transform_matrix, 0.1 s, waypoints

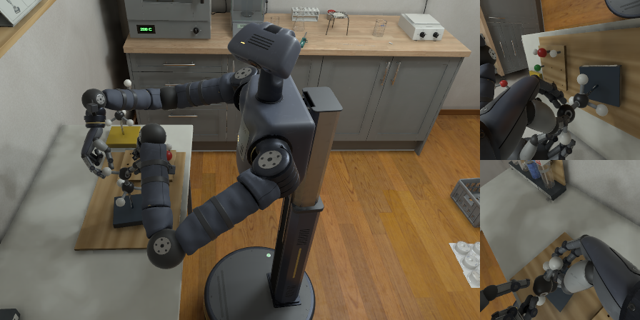R 547 -24 220, -57 42 -71, 80 46 -38, 12, tips 16 39 121, 30 74 127, 4 58 125, -10 43 56, -22 42 51. L 471 -8 218, 73 -3 -68, 45 77 45, 20, tips 15 -29 125, 24 -64 125, 6 -64 125, -10 -40 66, -21 -39 59. Base. Camera 284 908 1038, -13 -75 -65, -99 14 4
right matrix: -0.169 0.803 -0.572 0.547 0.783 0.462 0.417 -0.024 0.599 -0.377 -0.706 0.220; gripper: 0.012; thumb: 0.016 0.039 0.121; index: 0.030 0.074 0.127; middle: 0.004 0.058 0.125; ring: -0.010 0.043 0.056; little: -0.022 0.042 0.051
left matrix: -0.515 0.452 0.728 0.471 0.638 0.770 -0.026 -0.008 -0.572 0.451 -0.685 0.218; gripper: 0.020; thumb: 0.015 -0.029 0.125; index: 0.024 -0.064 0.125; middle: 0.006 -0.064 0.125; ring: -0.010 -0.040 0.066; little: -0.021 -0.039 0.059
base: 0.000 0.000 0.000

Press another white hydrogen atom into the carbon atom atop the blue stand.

right matrix: -0.170 0.803 -0.572 0.547 0.783 0.462 0.416 -0.024 0.598 -0.377 -0.707 0.220; gripper: 0.000; thumb: 0.017 0.042 0.119; index: 0.029 0.071 0.127; middle: 0.004 0.058 0.124; little: -0.022 0.041 0.051
left matrix: -0.516 0.450 0.729 0.472 0.638 0.770 -0.024 -0.009 -0.572 0.453 -0.684 0.218; gripper: 0.028; thumb: 0.015 -0.025 0.125; index: 0.024 -0.069 0.125; middle: 0.006 -0.069 0.125
base: 0.000 0.000 -0.001
